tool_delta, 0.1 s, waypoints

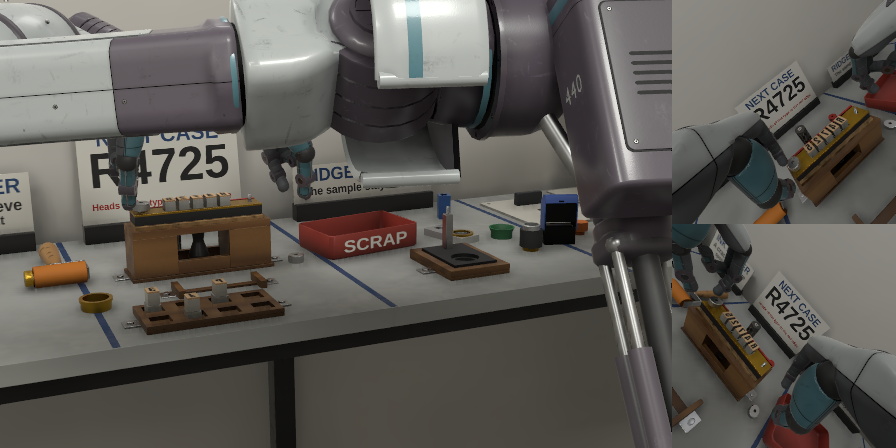R -71 312 1521, 10 99 14, -62 -5 78, 17, tips 21 32 153, 23 85 155, 9 54 93. L -307 305 1440, -1 100 7, 17 7 -98, 11, tips 22 -35 153, 23 -81 155, 8 -54 93. Base. Camera 1240, 0 24 97, 100 1 0

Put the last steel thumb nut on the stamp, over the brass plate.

R504496529503508512501t500499500i500500500m500500500 L499499501500499500501t500500500i500500501m500500500 B500500500
